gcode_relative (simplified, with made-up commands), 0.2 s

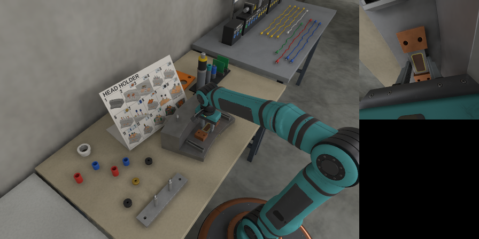R 508 74 52, 6 -10 -99, 83 56 0, 40. Base. Camera -211 488 949, 65 -24 -72, -35 -94 1

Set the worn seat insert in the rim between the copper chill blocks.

G91 G1 X0.3 Y-1.0 Z-0.9 A0.0 B0.0 C0.0 S49.6
